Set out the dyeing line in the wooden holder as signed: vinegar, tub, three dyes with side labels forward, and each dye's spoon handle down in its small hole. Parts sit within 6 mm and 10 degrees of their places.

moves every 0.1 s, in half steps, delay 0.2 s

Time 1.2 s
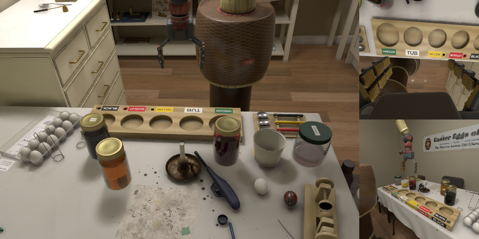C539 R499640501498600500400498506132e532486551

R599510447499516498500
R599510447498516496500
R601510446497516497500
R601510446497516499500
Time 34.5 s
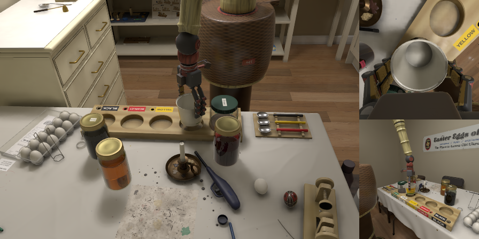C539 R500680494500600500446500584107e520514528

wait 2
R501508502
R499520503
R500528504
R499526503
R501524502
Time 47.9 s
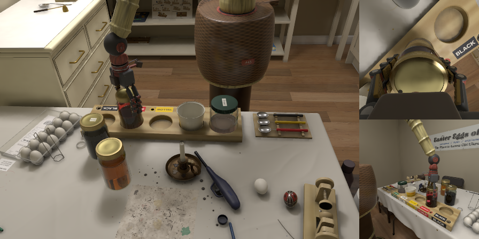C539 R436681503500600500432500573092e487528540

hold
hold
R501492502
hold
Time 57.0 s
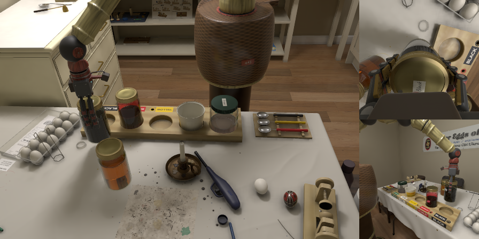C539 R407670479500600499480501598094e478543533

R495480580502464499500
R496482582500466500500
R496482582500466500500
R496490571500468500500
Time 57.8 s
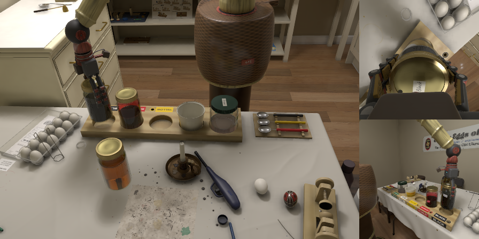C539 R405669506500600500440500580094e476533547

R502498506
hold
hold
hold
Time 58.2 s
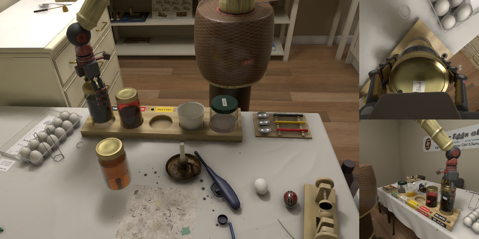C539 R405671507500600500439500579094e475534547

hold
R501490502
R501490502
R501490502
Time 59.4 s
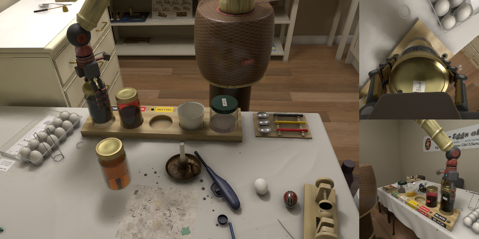C539 R405674507501600500439500579094e474536547

R503518501
R503518503
R503516503
R502514504
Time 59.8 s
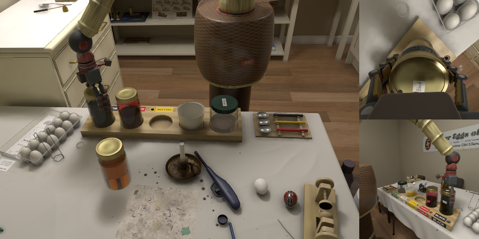C539 R405680507500600500439500579094e473540546

R501504502
hold
hold
R501492502
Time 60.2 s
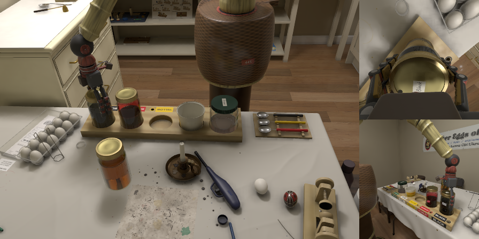C539 R405682507501600500439500580094e473542546

hold
hold
hold
R501498502500500500523
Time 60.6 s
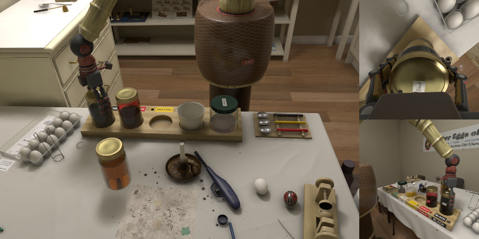C539 R405682507501600500439500580094e473542546

hold
hold
hold
hold
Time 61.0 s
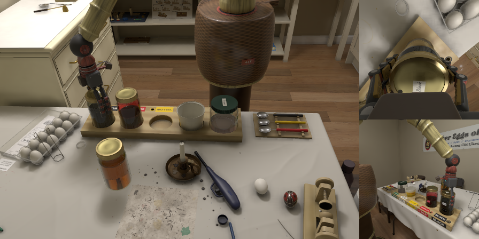C539 R405682507501600500439500580096e472543546

hold
hold
hold
R503490503
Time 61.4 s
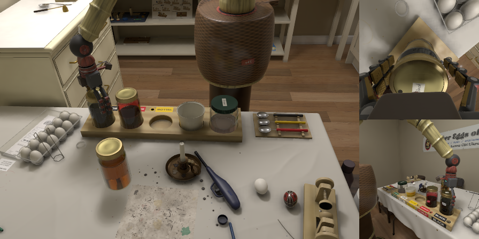C539 R405682507501600500439500580117e472543546

R502472504
R501446502
R501418502
R503400497
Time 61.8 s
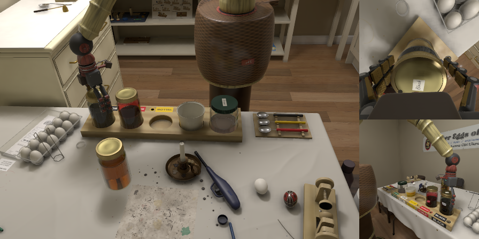C539 R405678507501600500439500579117e473539546

R506392484
R514404461500500500500
R523436432498498501500
R533468408
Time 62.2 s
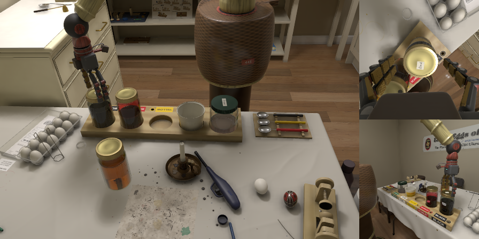C539 R406658504500600500439500580117e479527547

R537488397501498502500
R537492393499500503500
R538492395
R538492399496500502500
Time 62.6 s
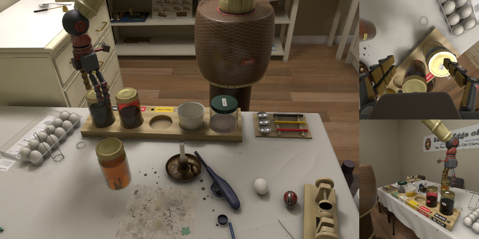C539 R412655484499600500438499579117e484528537

R536490396497498503500
R536490396
R538492395498498501500
R536492396496498502500
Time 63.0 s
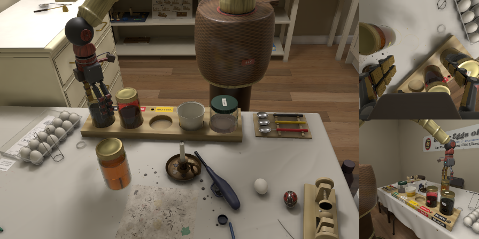C539 R420654462498600499438499579117e488533526

R537492397
R536494400
R534500407497500503500
R528510423
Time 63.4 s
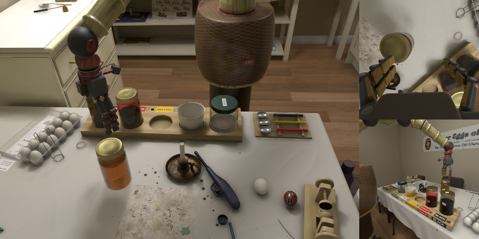C539 R427653441497600498438500578117e492543516

R518518451
R510522478
hold
hold
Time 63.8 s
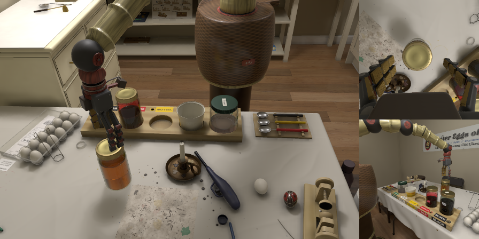C539 R431657429496600498438499578117e495554510

hold
hold
R503518501500498500500
R504540500
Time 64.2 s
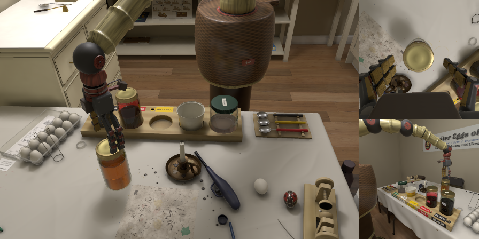C539 R431657429496600497437500578117e495554510

R505566502
R503572501498500501500
R503578503
R504576505
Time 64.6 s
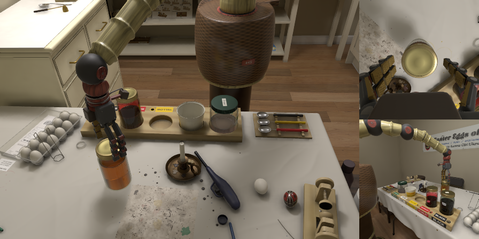C539 R431669428496600498437500578117e494563509

R504560505
R502540506
R502516504
hold
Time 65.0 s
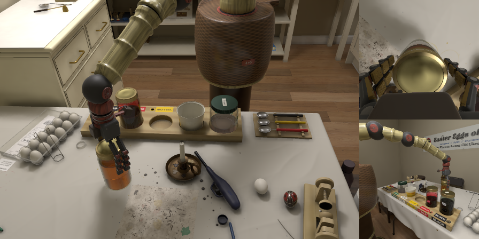C539 R431682428496600497437500578117e494574508

hold
R504496505500500500464
R504496505
hold
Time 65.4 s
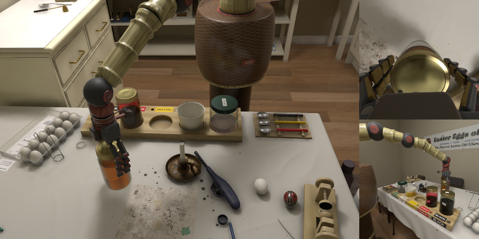C539 R431683428496600497437500578117e494575508

hold
hold
hold
hold
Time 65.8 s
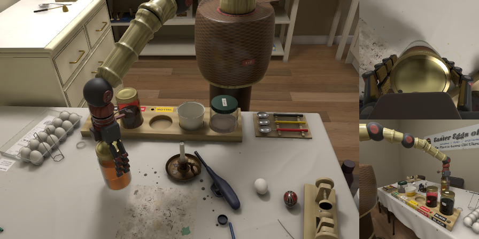C539 R431683428496600497437500578097e494575508

hold
hold
hold
R503494503
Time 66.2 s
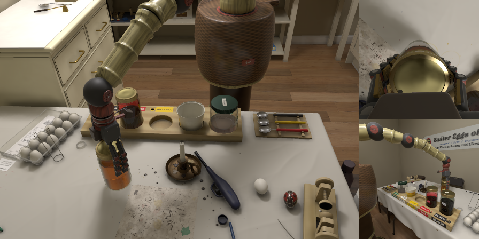C539 R431683428496600497437500578092e494575508

R504480505
R503464503
R503442503
R500424500
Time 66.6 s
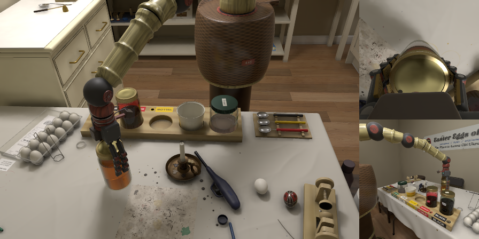C539 R431683429496600498437500578092e494573508

R502424504
R503442507
R502466506
hold
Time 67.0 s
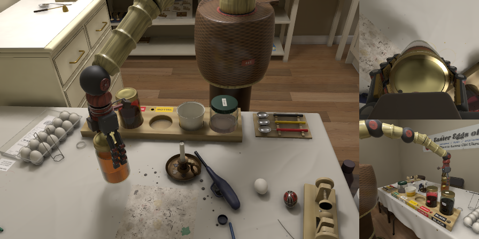C539 R431671428496600497437500578092e494563509

hold
hold
hold
R513478525
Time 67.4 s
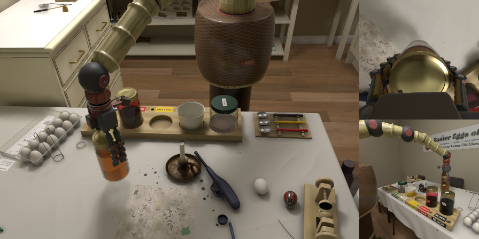C539 R431671428496600497437500578092e494563509

R524474546498502501500
R537466571
R545460585501504497500
R552460597501504497500
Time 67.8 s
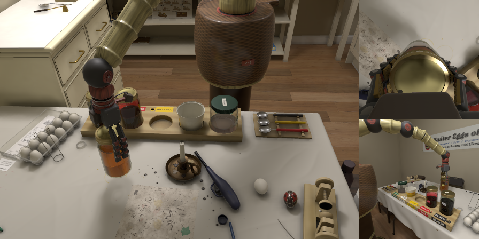C539 R434669435495600496438500578092e496549512

R552460602502506499500
R553460605502506499500
R553458605
R555458605503504497500
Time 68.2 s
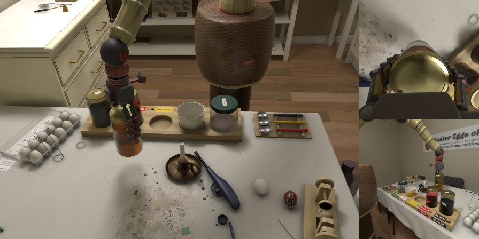C539 R445663455495600496440500580092e500528522

R555460605504504498500
R555462605502506499500
R553468605502506499500
R555482605501506497500
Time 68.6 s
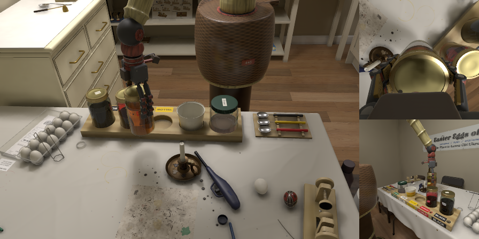C539 R455657476495600496443500582092e506512533

R554502601503506497500
R545532585
R532554560
R518558532
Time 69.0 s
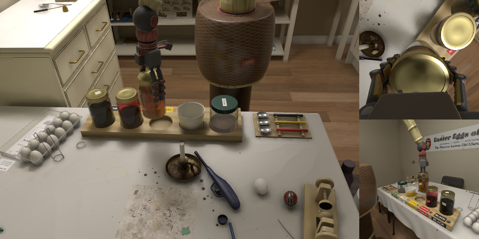C539 R465659495496600497446501584092e510504541

R508546514
R502522506
Re488508488
hold
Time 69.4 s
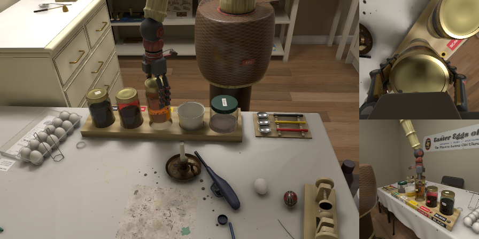C539 R467671499497600498446500584092e507511539

hold
hold
R501502497
R501514497
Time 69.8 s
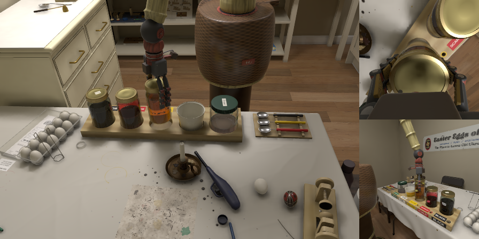C539 R468670499496600498446500584092e506510539

R504522498
R503520501
R501516502
R502518504
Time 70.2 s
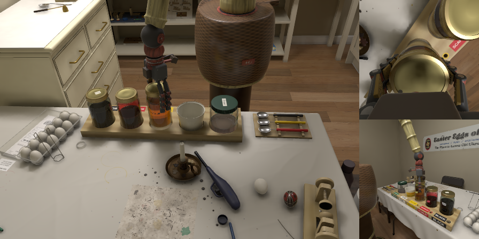C539 R468676498496600498446500584092e505515537

R503516503
R503514501
R501504502
hold
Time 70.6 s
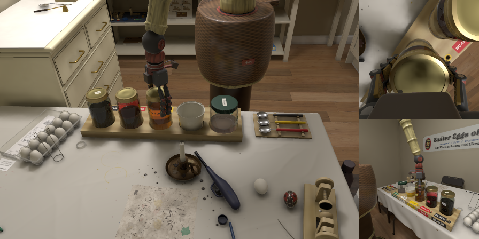C539 R468681499496600498446500584092e503519535

R501494502498500501500
hold
hold
R501490502
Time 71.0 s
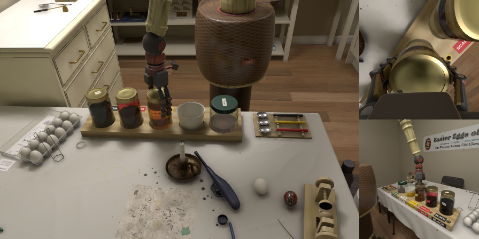C539 R468681499496600498446500584092e503519535

hold
hold
R501490502500500500500
hold
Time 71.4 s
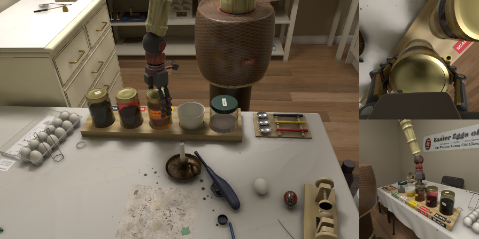C539 R468681499496600497446500584092e503519535

R503490503
hold
hold
hold
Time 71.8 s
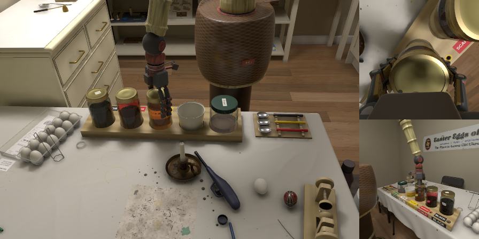C539 R468681499496600498446500584092e503519535

R501496502500500500524
hold
hold
hold
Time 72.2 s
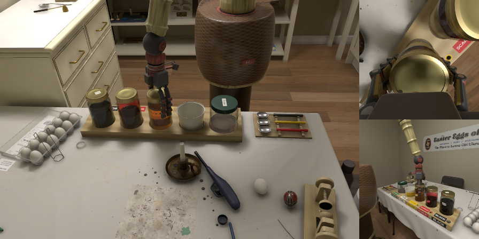C539 R468681499496600498446500584092e503519534

hold
hold
hold
hold
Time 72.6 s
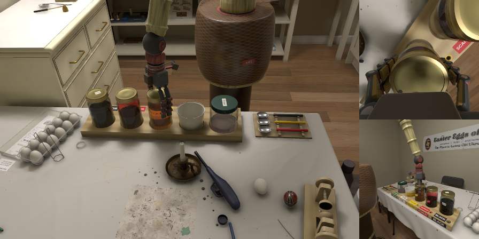C539 R468681498496600498446500584107e503519535

R503494503
R501480502
R500458500
R500428500498500501500
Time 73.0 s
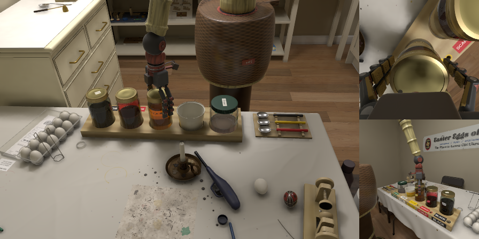C539 R468680499496600498446500584116e503518535

R508406503
R530400505499504498500
R556410504502506495460
R585438505503512492460
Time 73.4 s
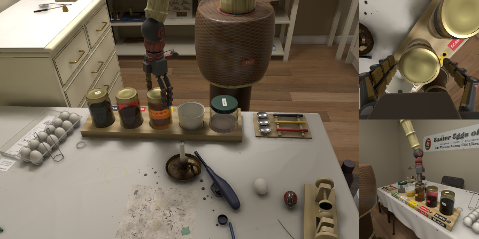C539 R470664498496600496447501585116e510506541

R604468504503516492460
R615496505504520490500
R617506505503518488460
R616510507502518488460
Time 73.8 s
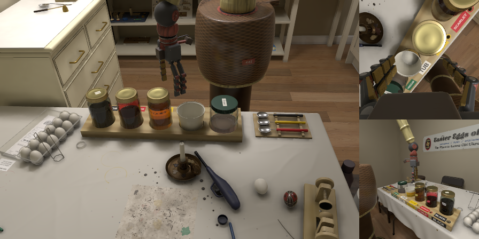C539 R488657499500600499456501590108e520498542

R619510508502518488460
R619510508502518488460
R618510506502516488460
R618512506502516490462
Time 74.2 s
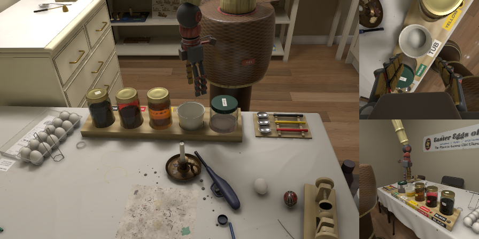C539 R511659500507600500467503594073e529496540

R617510505502518490500
R618510506502518488500
R616510507500518489500
R616510507500518489500
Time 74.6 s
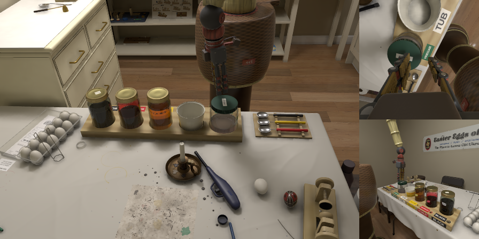C539 R534661500513599500479503598037e539496537

R615508505502518488500
R617510505502518488500
R617510505502518488500
R615510505502518488500
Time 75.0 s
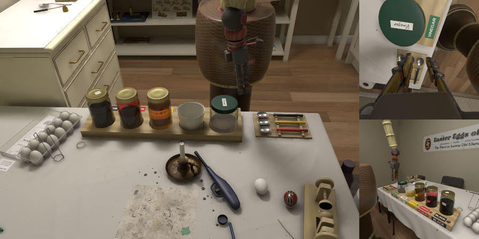C539 R557664501519598499491502600035e550498536

R615510505502518488500
R613514506500518489500
R611520505499518487500
R599538503501516487500
